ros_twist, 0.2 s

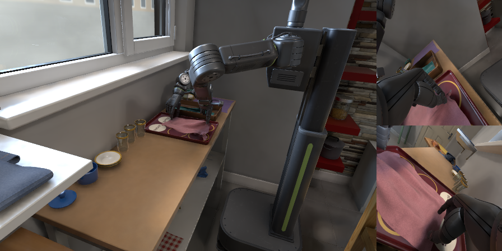R 547 67 32, 1 2 -100, 14 99 2, 27, tips 12 12 104, 13 67 105, 5 37 62, -8 34 55, -18 33 50. L 359 85 52, 0 0 -100, -10 100 0, 0, tips 12 -31 106, 14 -42 105, 5 -38 53, -8 -36 47, -18 -35 43. Base. Camera 114 1102 514, 29 -86 -43, -94 -34 5

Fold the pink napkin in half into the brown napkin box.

right_twist: {linear: {x: 0.000, y: 0.001, z: -0.031}, angular: {x: 0.00, y: 0.00, z: 0.00}}
right_gripper: {position: 0.027}
right_thumb: {thumb_x: 0.000, thumb_y: 0.000, thumb_z: 0.000}
right_index: {index_x: 0.000, index_y: 0.000, index_z: 0.000}
right_middle: {middle_x: 0.000, middle_y: 0.000, middle_z: 0.000}
right_ring: {ring_x: 0.000, ring_y: 0.000, ring_z: 0.000}
right_little: {little_x: 0.000, little_y: 0.000, little_z: 0.000}
left_twist: {linear: {x: 0.000, y: 0.000, z: 0.000}, angular: {x: 0.00, y: 0.00, z: 0.00}}
left_gripper: {position: 0.001}
left_thumb: {thumb_x: 0.000, thumb_y: 0.000, thumb_z: 0.000}
left_index: {index_x: 0.000, index_y: 0.000, index_z: 0.000}
left_middle: {middle_x: 0.000, middle_y: 0.000, middle_z: 0.000}
left_ring: {ring_x: 0.000, ring_y: 0.000, ring_z: 0.000}
left_little: {little_x: 0.000, little_y: 0.000, little_z: 0.000}
cmd_vel: {linear: {x: 0.000, y: 0.000}, angular: {z: 0.00}}
